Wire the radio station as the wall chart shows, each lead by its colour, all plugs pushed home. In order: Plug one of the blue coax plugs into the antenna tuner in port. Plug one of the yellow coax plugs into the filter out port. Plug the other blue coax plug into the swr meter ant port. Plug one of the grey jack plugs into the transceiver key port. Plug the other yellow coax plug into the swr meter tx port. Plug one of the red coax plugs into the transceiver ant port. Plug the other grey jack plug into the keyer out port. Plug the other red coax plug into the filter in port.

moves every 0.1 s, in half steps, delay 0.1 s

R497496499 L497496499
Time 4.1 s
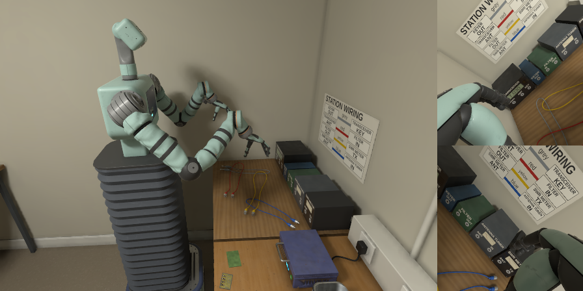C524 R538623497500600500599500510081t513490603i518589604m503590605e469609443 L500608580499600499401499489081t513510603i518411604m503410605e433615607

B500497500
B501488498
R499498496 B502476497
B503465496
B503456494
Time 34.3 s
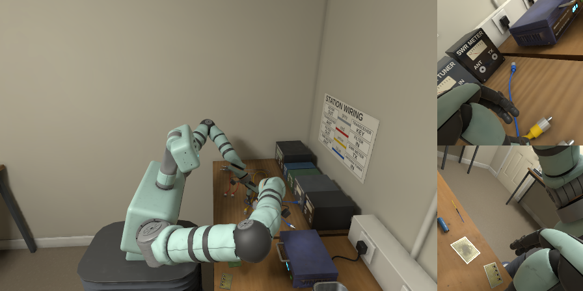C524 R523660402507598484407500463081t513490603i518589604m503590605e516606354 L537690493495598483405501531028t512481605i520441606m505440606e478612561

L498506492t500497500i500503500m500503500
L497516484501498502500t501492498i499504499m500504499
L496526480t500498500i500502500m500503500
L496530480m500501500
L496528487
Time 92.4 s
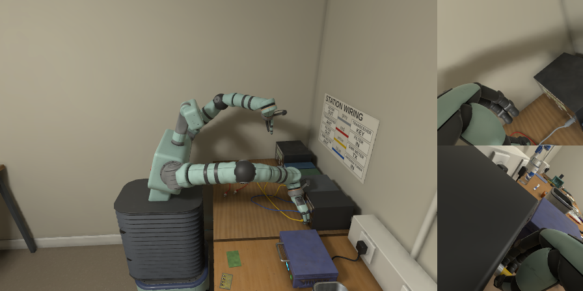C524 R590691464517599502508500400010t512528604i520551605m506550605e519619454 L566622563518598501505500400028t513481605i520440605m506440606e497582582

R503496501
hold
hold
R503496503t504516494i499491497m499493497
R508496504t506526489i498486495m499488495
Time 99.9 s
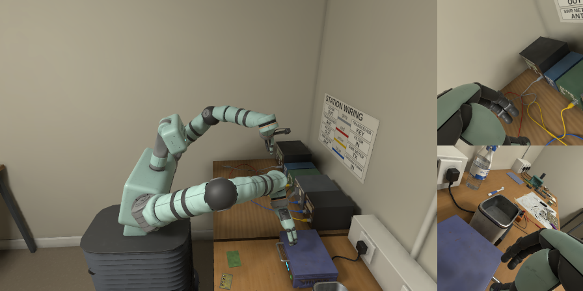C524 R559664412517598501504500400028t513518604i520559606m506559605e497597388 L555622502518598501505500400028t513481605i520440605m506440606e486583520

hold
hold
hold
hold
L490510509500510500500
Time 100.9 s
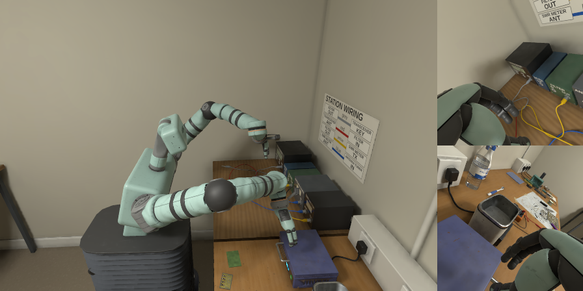C524 R559665411517598501504500400028t513518604i520559606m506559605e497597388 L549632507518598496474501404028t513481605i520440605m506440606e483581544

L461560536501556502500
L461560536501556502500
L461560536499556503500
L461558536499556503500
L462558538500556500500
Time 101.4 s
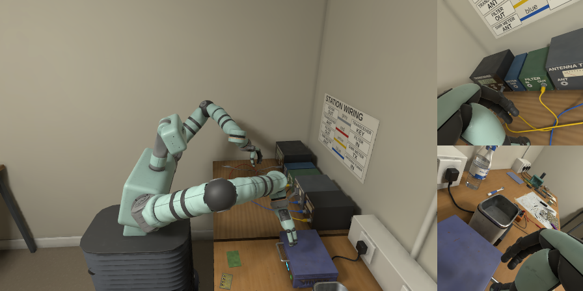C524 R559665412517598501504500400028t513518604i520559606m506559605e497597388 L539649517513598487428500431028t513481605i520440605m506440606e476590570

L464558537500556500500
L463558535501556502500
L463560535501556502500
L463560535498556501500
L463558535498556501500
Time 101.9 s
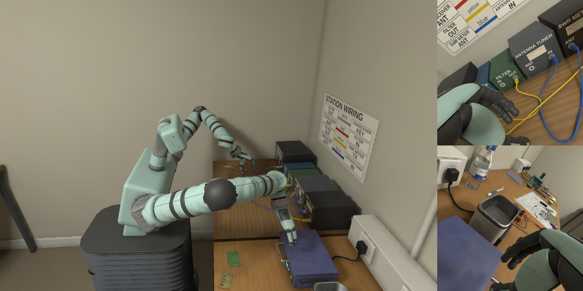C524 R559665412517598501504500400028t513518604i520559606m506559605e497598388 L529666527504599483403500478028t513481605i520440605m506440606e462605591

L464560533500556500500
L468560530500556500500
L471562526501554502500
L476560525501552502500
L483548518500542500500
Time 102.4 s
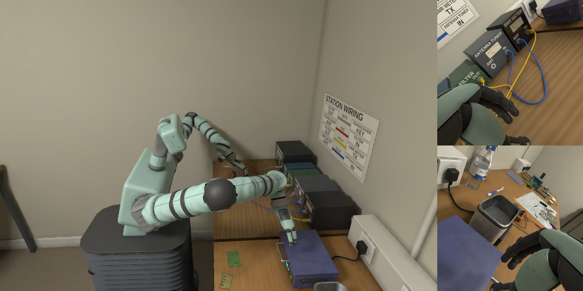C524 R559664412517598501504500400028t513518604i520559606m506559605e497598388 L520683535495598484404500530028t513481605i520440605m506440606e451614599

L489532510499528498500
L493514504500514500500
hold
hold
hold
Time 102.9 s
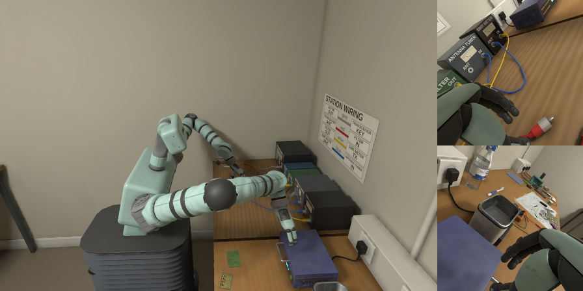C524 R559664412517598501504500400028t513518604i520559606m506559605e497598388 L519690538492598484411500546028t513481605i520440605m506440606e450615599

hold
hold
L498496494
L498496492
hold
hold
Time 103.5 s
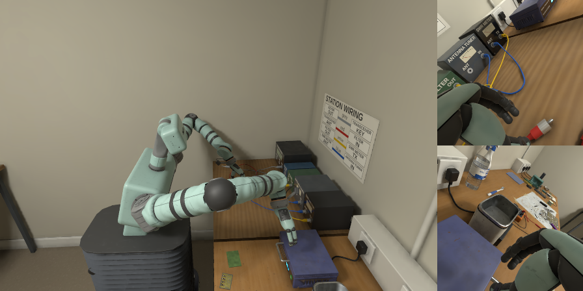C524 R559665412517598501504500400028t513518604i520559606m506559605e497598388 L519690537492598484411500546028t513481605i520440605m506440606e451615599

L496506493500502500500t500498500i500501500m500502500
L491516486500506500500t500497499m500502499
L490526482500506500500t501487497i499506499m500507498e529498491
L491532484502506499500t500498500i499501500m500502500
L492528490t501489497i499505499m500506498
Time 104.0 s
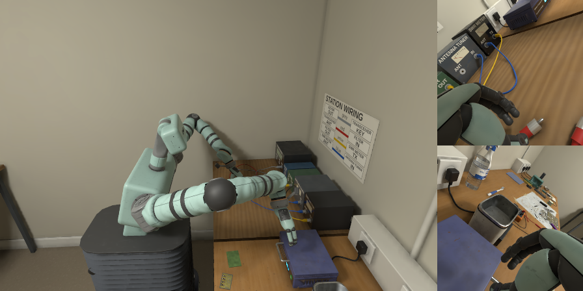C524 R559665412517598501504500400028t513518604i520559606m506559605e497598388 L517696534491599485413500550017t513473603i520444605m506445604e456615597

L496522495500502500500t499505502i500500501m500498501
L497512497t499505501
L497506499
L497502499
Lt500501500
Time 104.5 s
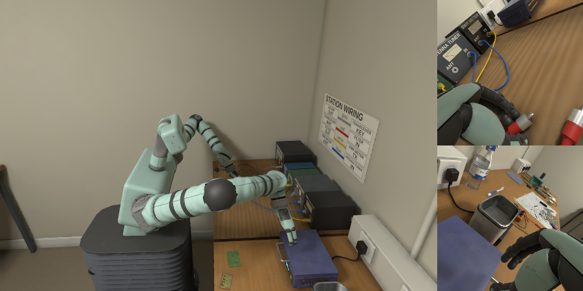C524 R559664412517598501504500400028t513518604i520559606m506559605e497598388 L517699534491599485414500551021t512478604i520444606m505445604e458616597

L497502499500500500500
Lm500497501
Lm500497502
Lt500497501i500504500m500500502
Lt500495500i500506499m500502501
Lt500495500i500506500m500503501
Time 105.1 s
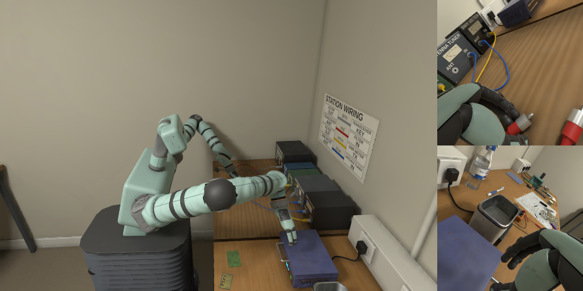C524 R559665412517598501504500400028t513518604i520559606m506559605e497598388 L517699533492599485414501551019t512477605i520446606m505446605e458616597

Lt500494500i500506500m500504501
Lt500495500i500505500
L496502501t501500500i500500499m500504501
Lt501501499m500505500
Lt501494499i499505499m500501500
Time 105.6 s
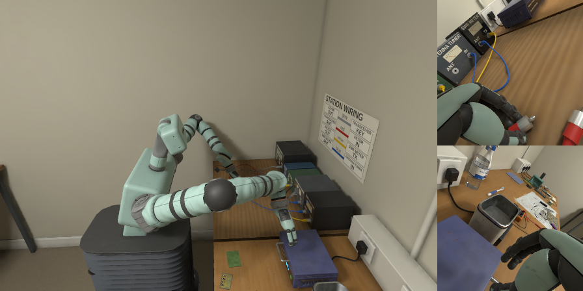C524 R559665412517598501504500400028t513518604i520559606m506559605e497598388 L517699533492599485414501551013t512474605i520449606m505449605e458616597

Lt501487497i499508499m500501499
Lt501482495i499509498m500503498
L496500501i499509497m500505498
L496494501i498510496
L497484499
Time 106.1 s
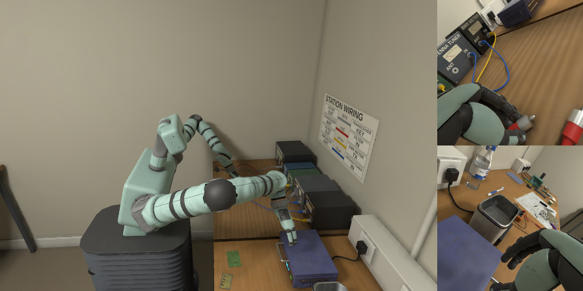C524 R559665412517598501504500400028t513518604i520559606m506559605e497598388 L517699534492599485414500551009t512472605i521450606m506449605e457616597

L497462499500496500500m499506498
L498440501500490500500t502489497i498507498m499504499
L502424512500474500500
L510418524500458500500
L521434544500450500500t503488496i499508497m500504498
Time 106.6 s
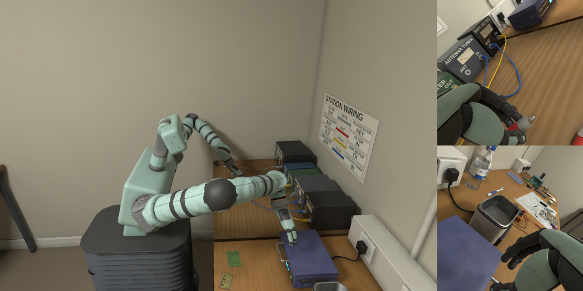C524 R559664412517598501504500400028t513518604i520559606m506559605e497598388 L518686536494599484407500538010t511472605i520450606m505449605e448614599

L530456560500448500500t503486496i499509497m500505498
L532476565500448500500t503485495
L532490565502446499500t503484495i498509497
L529496564502446499500m499506497
L531498563502446499500i498510496
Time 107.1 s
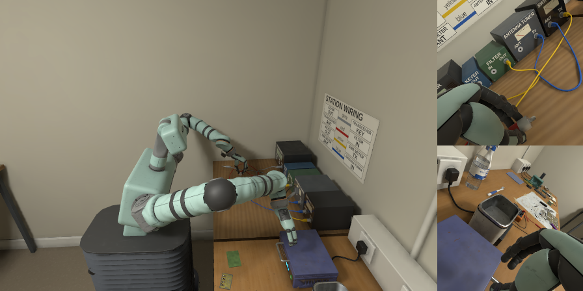C524 R559665412517598501504500400028t513518604i520559606m506559605e497598388 L526678552502598482401500489009t512472605i521451606m506449605e443615600

L531498561502446499500e525488492
L528498560502446499500
L528496560502446499500
L528498560502446499500
L530498560502446499500
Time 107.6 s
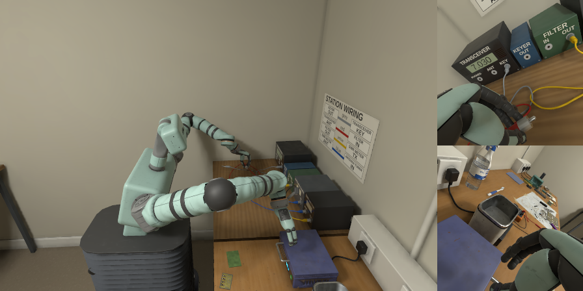C524 R559664412517598501504500400028t513518604i520559606m506559605e497598388 L535677570510598485419500441009t512472605i521451606m505450605e449613599

L530498560503446501500
L531498561503446501500
L533500563502446499500
L538506563502446499500
L541514562502446499500
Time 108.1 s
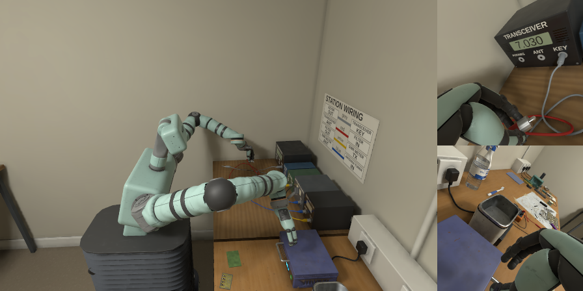C524 R559664412517598501504500400028t513518604i520559606m506559605e497598388 L545678589516598493463499407009t512472605i521451606m505450605e461612594

L548530551503448501500e588510454
L553546539503452501500e596520445
L547546520504462499500e585532451
L532540506504474499500
L515522499502486499500t504484494i497510496m500505498
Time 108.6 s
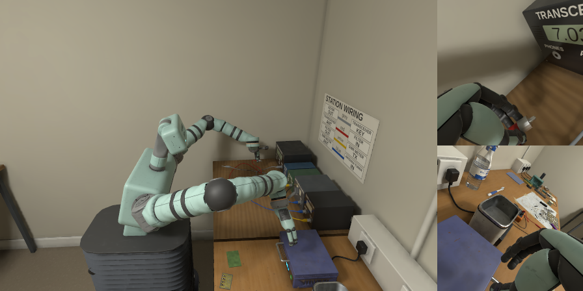C524 R559665412517599501504500400028t513518604i520559606m506559605e497598388 L558689598516599500502500400009t512472605i521451606m505450605e481617583

hold
L497498497t504488496i497508497m500503499
L497498499
hold
hold
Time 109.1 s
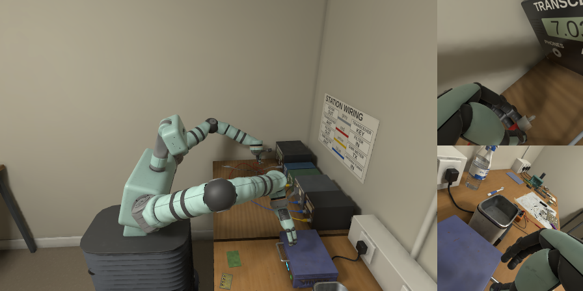C524 R559664412517598501504500400028t513518604i520559606m506559605e497598388 L558690598517599501504500400010t513472605i520451606m506450605e482618582

B501500500
B508500500
B521500500
B531500500
B534500500
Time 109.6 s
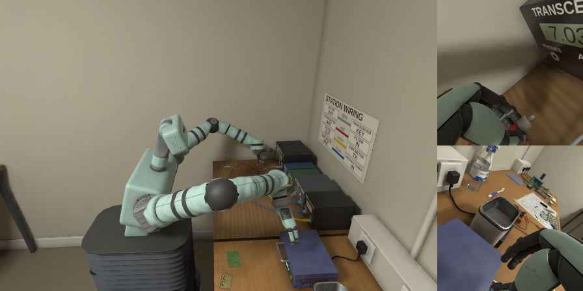C524 R563663412518598501504500400028t513518604i520559606m506559605e505598388 L563689598517598501504500400010t513472605i520450606m505450605e491618582

Lt502488497i499509497m500502499 B527500500
B513500500
hold
hold
hold
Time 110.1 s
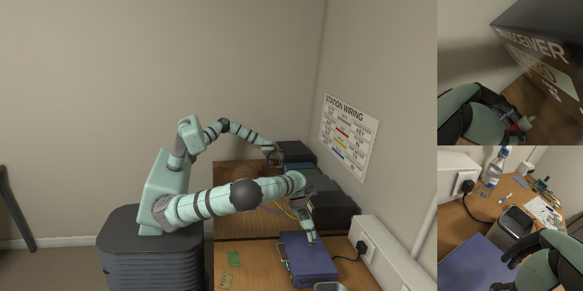C524 R573664412518598501504500400028t513518604i520559606m506559605e511597388 L573690599517599501504500400010t512472605i520451606m506449605e496617583

hold
hold
hold
hold
hold
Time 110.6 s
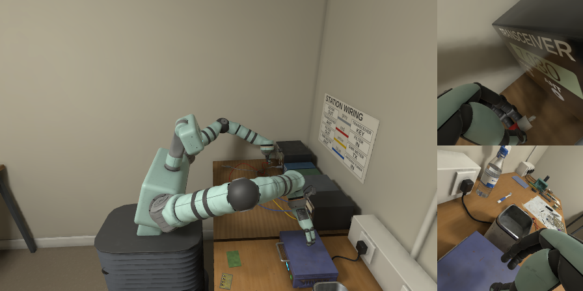C524 R574665412517599501504500400028t513518604i520559606m506559605e512598388 L574691599517599501504500400010t512472605i520451606m506449605e497618583

hold
hold
L510498499500498500500
R497496499 L519498500500494500500
L530500501500488500500
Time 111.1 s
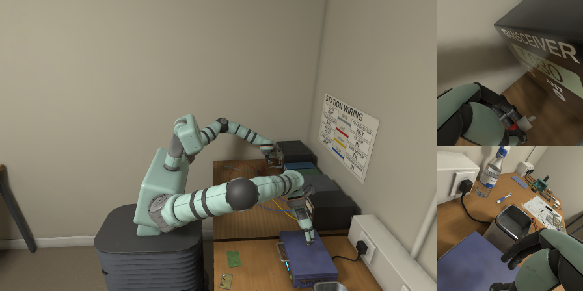C524 R574665412517598501504500400028t513518604i520559606m506559605e512598388 L575691599517599501505500400010t512472605i520451606m506449605e499619581

L539500502500486500500
L534500501t502487496i498510497m499503499
L523496499502498499500t503486495i498511496m499504498
L514494498t503485495
L508494499t503489497i498509497m500503499
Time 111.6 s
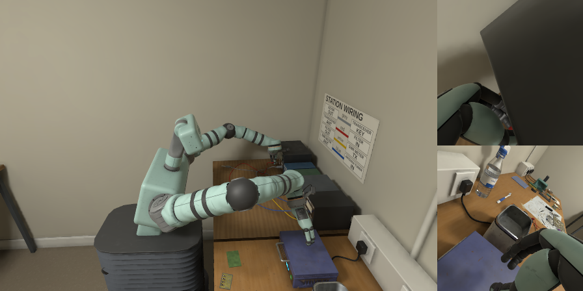C524 R574664412517598501504500400028t513518604i520559606m506559605e512598388 L584691599516599502513500401010t512472605i521451606m505449605e507624573

L504496499
L504496499t503487496i497510496
Lt503486496m500504499
Lt504485495i498511496
hold
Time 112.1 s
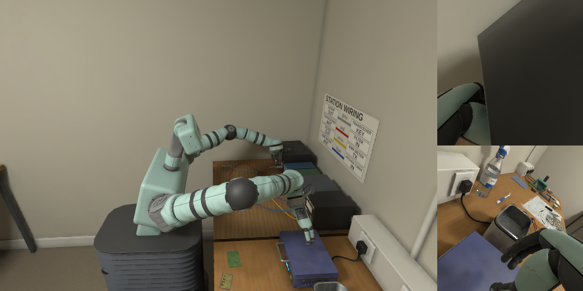C524 R573664412517598501504500400028t513518604i520559606m506559605e512598388 L585691600516599502513500401010t511472605i520451606m505449605e508625572

Lt505485495
L501496496t505482494i497513495m500506497
L505496496t507473488i496517492m499511495
L507496496t507469485i496520491m499513494
L510498497t508468484m499513494
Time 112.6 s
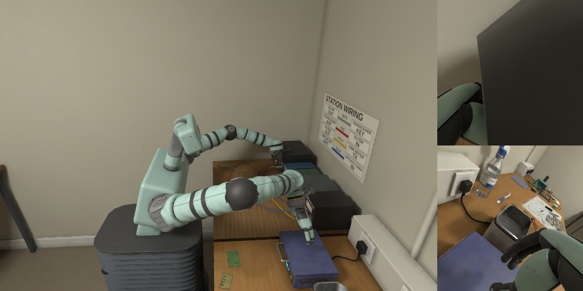C524 R573664412517598501504500400028t513518604i520559606m506559605e512598388 L585691600516599502513500401009t510471605i518451606m505450605e509626572

L510498497
hold
L507496496
hold
Lt511469485i497520490m500514493
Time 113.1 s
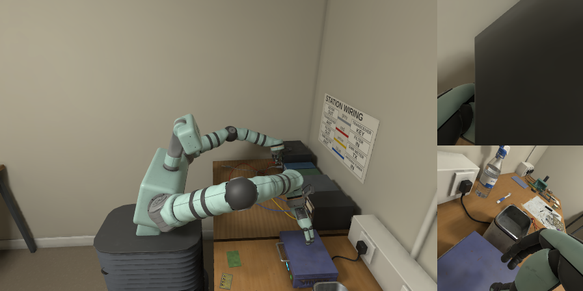C524 R573664413517598501504500400028t513518604i520559606m506559605e512598388 L586691600516599502513500401008t508470604i519451606m505449605e510627571

Lt515470485
Lt516470485m499514493
Lt516470485i496516493
hold
Lt515474488
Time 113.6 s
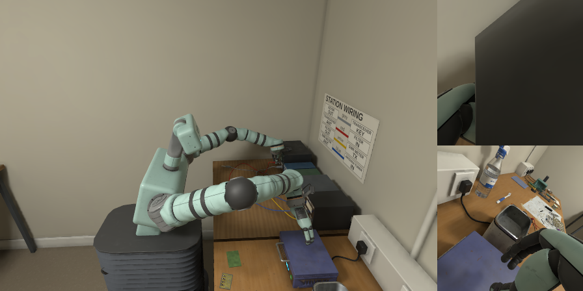C524 R573664412517598501504500400028t513518604i520559606m506559605e512598388 L586691600516599502513500401008t510471604i517451606m505450605e510627570

Lt515473488i502518492m499512494
hold
hold
hold
hold
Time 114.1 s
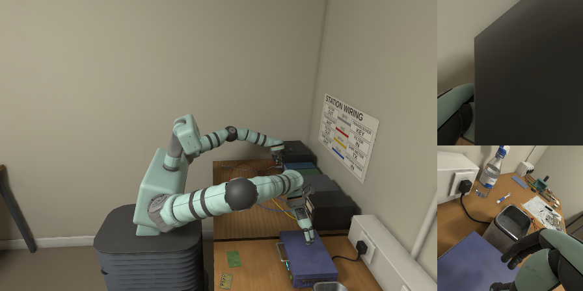C524 R573664412517598501504500400028t513518604i520559606m506559605e512598388 L586691599516599502512500401008t511473605i517451605m504452604e510627570

L509498501
L513498502
L516498503
L516498503
hold
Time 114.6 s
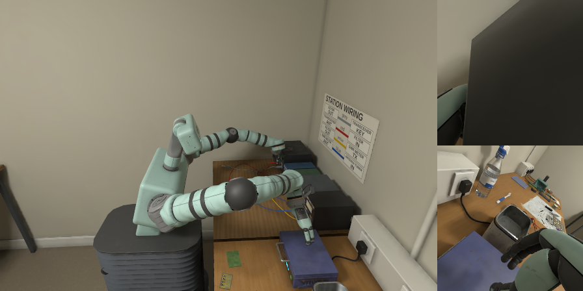C524 R573664412517598501504500400028t513518604i520559606m506559605e512598389 L588691600515599502512500401008t508473605i517452605m504452604e511629569

hold
hold
L502496499
L496496499
L491498499
L487498498
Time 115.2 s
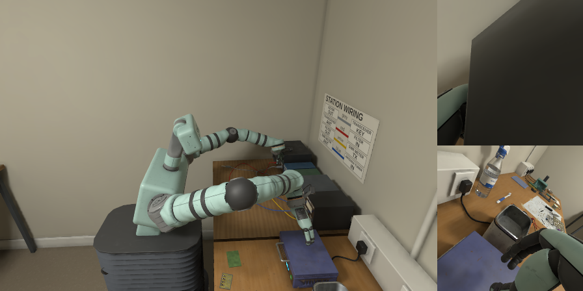C524 R574664412517598501504500400028t513518604i520559606m506559605e512598388 L587691600516599502512500401008t510473605i517452605m504452604e510627570

L489496497
L493496498500498500500
hold
hold
R492494496500494500500 Lt510478492i499513495m500508496
